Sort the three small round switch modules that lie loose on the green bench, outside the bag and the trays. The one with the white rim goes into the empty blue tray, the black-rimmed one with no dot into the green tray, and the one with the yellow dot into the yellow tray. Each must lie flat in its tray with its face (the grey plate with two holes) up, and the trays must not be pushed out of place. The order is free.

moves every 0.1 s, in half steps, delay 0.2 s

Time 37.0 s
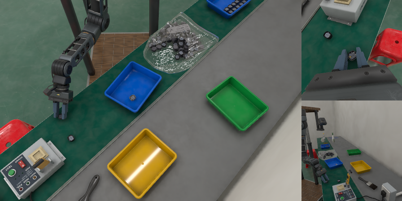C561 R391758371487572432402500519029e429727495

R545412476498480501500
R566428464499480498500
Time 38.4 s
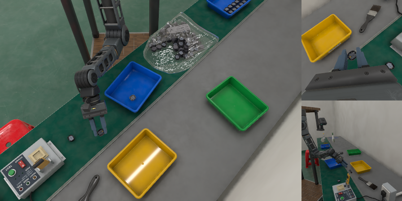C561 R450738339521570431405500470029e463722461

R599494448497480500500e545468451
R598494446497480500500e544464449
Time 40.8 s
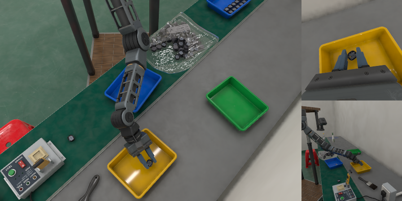C561 R497754314546568443423500437029e481703436

R500524503
R500514503
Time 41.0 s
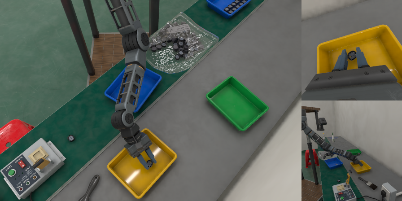C561 R497758314547568443423500437029e480703436

R498506501500500500514
R498500501
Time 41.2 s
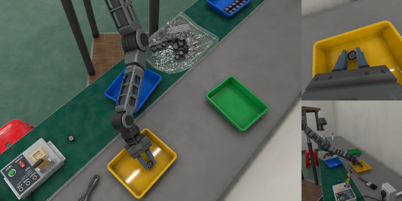C561 R497760315547568443423500437029e480703436

hold
hold
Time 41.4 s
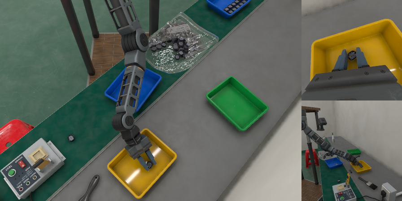C561 R497761314547568443423500437029e480703436

R498498501
hold
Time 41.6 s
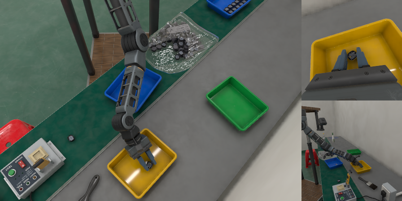C561 R497761314547568443423500437040e480703436

hold
hold
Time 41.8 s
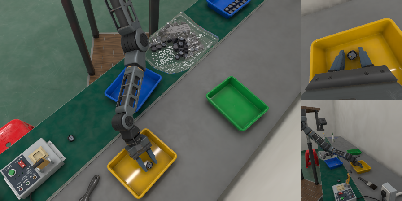C561 R497761314547568443423500437043e480703435

R494476505500504500500e500508510
R483454508500510500500e506510521
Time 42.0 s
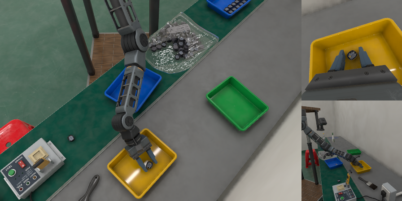C561 R497761314547568443422500437043e480703435

R466436512500518500500e514512530
R445430518500524500500e514514533
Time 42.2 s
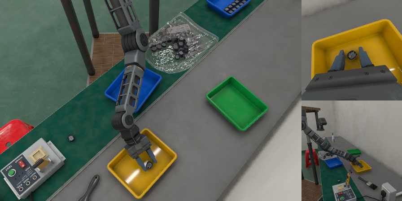C561 R495755315544568441420500440043e480705438

R423436526500526500500e505520535
R407448531500526500508e496520534
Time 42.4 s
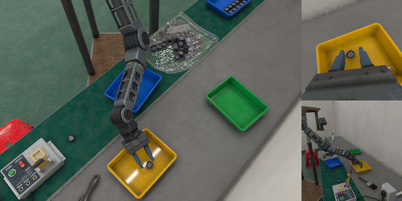C561 R490750317539568438416500446043e482706441

R397468535502528499500e488522530
R394480534502528499500e484522528
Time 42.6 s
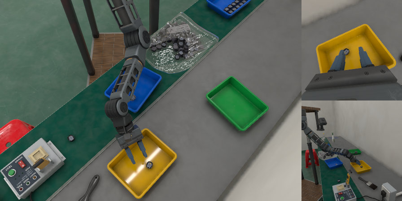C561 R478744320532568434410500457043e482708445

R390492535501528502500e480522526
R390496535501528502500e479520525
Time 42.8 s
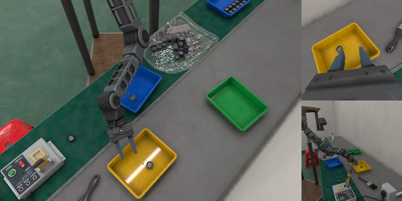C561 R469743323526568432407501464051e480711448

R390498535500528500500e478518520
R390498535500528500500e480516516
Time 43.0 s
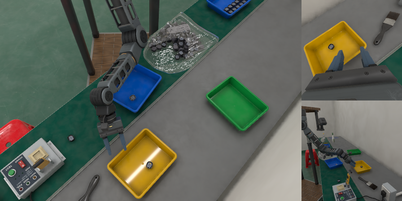C561 R455742327517569430403500476051e478713451

R390500535500528500500e480514514
R391502537502528499500e480512511
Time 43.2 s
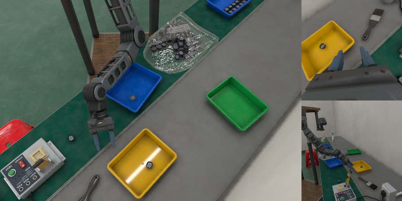C561 R446742330512569428401500484051e475715453

R391508537502528499500e481510508
R391514537501528502500e481510505
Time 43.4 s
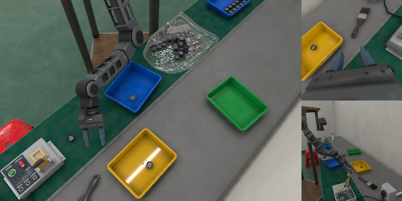C561 R434743333505569428400500494051e473716454

R400526532501528502500e481508505
R413532529500524500500e483506504
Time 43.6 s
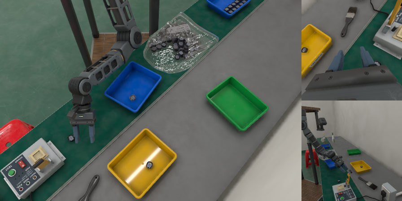C561 R423745337497569428400500504051e471717455

R434538523500520500500e487504503
R450538517500518500500e503498495
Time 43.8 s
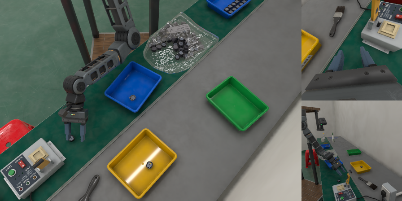C561 R411749341490570429401500515051e469718456

R468530511500512500500e516492487
R482522507500508500500e517490486
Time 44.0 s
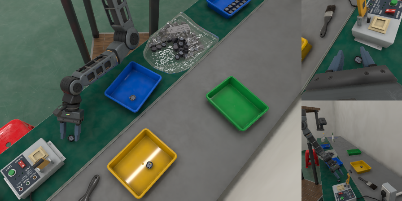C561 R407754342485570430402501521051e469718455

R493510503
hold
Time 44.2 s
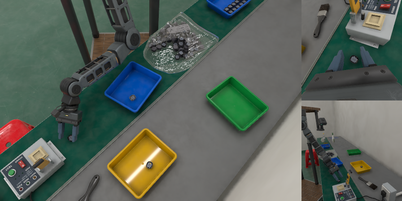C561 R406755342484570430403501522051e471717454

hold
hold
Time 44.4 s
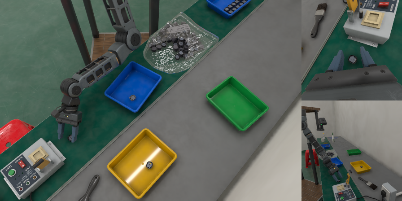C561 R405756342484570430403500523051e471717454

R501496502
R503496503
R504496502
hold
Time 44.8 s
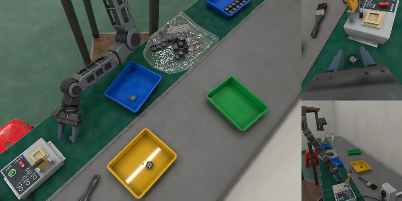C561 R406756343484570430403500523051e471717454

hold
hold
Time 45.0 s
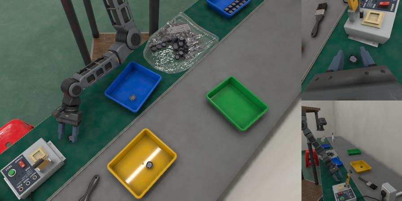C561 R406756342484570430403500523051e471717454

R502504506
R502510509500500500494
R503518510
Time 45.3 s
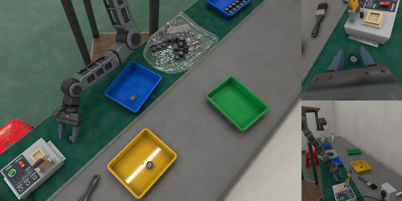C561 R406757343484570430403500523051e471717454

R500520510500500500490
R499516506
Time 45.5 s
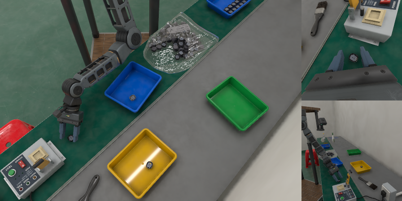C561 R407758344484570430403500523051e471717456

R500510503
hold
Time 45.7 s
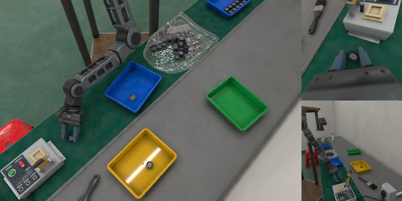C561 R407761344484570430403500523041e471718457

R500500503
hold
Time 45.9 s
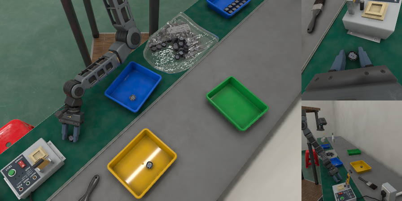C561 R407761344484570430403500523041e471718457

R500498500500500500460
R500496500
hold
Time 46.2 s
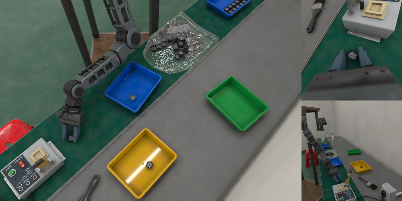C561 R407762344484570430403500523041e471718457

hold
hold
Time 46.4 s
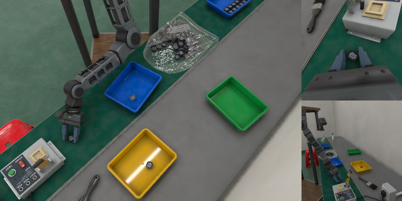C561 R407762344484570430403500523035e471718457

hold
hold
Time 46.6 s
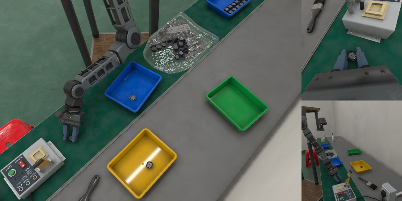C561 R407762344484570430403500523030e471718457

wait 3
R498498501
hold
hold
R500478503500498500500e497502503
R505454503500494500500e497500503
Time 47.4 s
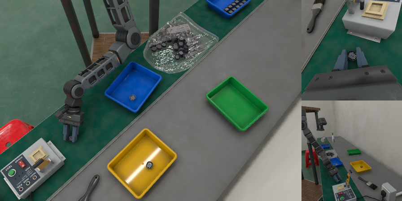C561 R407762344484570430403500523030e471718456

R514426504500488500500e502498499
R526410507500484500500e506496498
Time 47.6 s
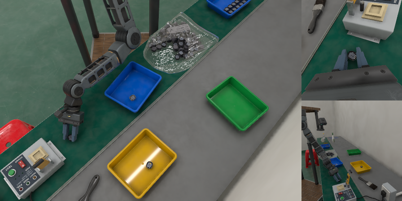C561 R407756344486570430402500520030e471718457

R550414511500484500500e515500509
R575430516499482498500e522502524
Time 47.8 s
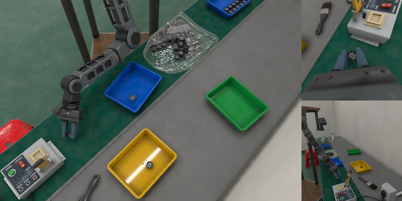C561 R409749345489570429401500516030e471718457

R596458520499482498500e524506542
R606482523500482500500e526506554
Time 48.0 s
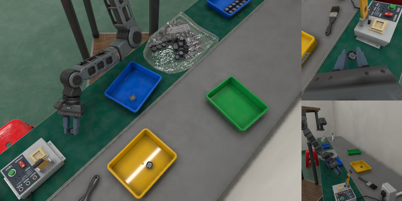C561 R417741346493570429400500510030e473718459

R613496525500482500500e529504559
R613500525500482500500e531500555
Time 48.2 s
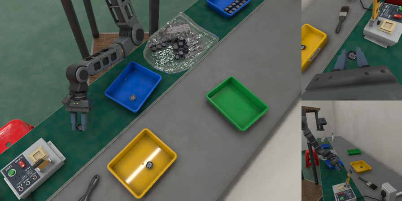C561 R431739349499569428400500502030e476719465

R614498523500482500500e533496550
R614498523500482500500
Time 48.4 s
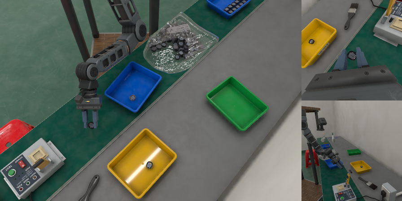C561 R443739352503569428400500495030e479719471

R613496525499482498500
R610498524499482498500e531490542
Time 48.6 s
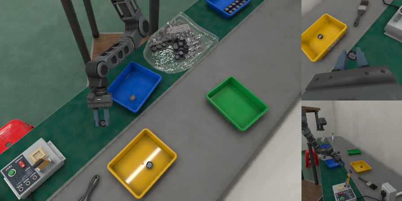C561 R452739353507569428400500490030e483718476

R611498523500482500500e527490540
R611496523500482500500e526490535
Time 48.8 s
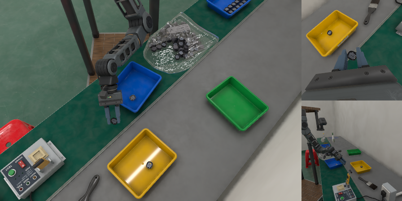C561 R464739356512569428401500484030e487717481

R613496525500482500500e528488534
R611496526499482498500e524486532
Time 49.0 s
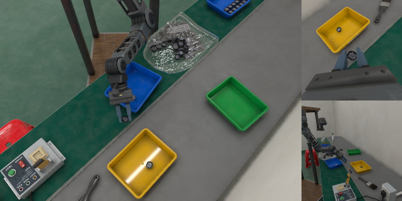C561 R478739359518569429403500476030e489716485

R613496525499480498500e524486530
R611496523500482500500e523486525
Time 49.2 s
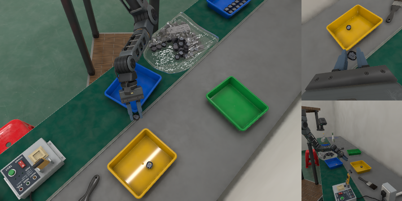C561 R487739361521569430404500471030e492714489

R611496523500482500500e520486522
R610496524499482498500e521486519
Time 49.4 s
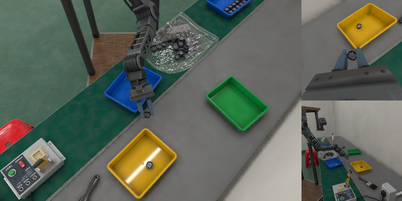C561 R499739363526568432407500464030e495713492

R610494524499482498500e521486516
R610494524500482500500e521484514
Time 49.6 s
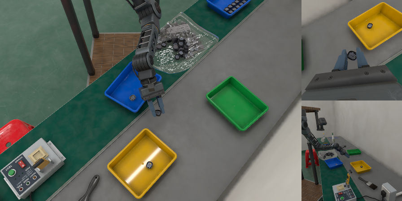C561 R511739366531568434409500458030e497711494

R611494526500482500500e522482511
R613496525499482498500e523482507
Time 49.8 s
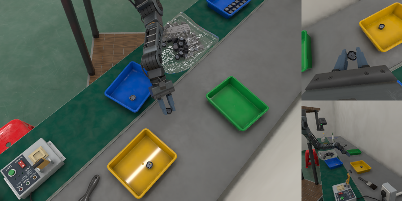C561 R523739368535568436412500453030e499709495

R611496523499482498500e524482504
R610494524499482498500e526482500
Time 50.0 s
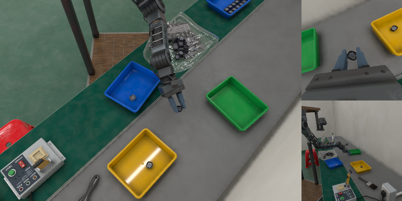C561 R538739371540568439416500446030e502707496

R610494524499482498500e526480497
R610494524499482498500e528478493
